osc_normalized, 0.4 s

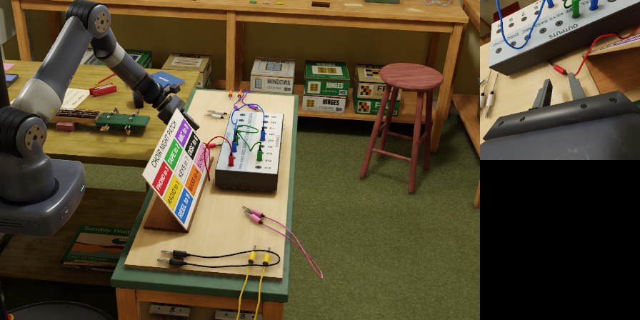R 425 457 75, 76 -6 -65, -8 -100 0, 35. Base. Camera 772 -1329 998, -9 86 -49, 99 12 2

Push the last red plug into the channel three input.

[0.074, 0.007, -0.085, -0.016, -0.021, 0.018, 0.37, 0.000, 0.000, 0.000]
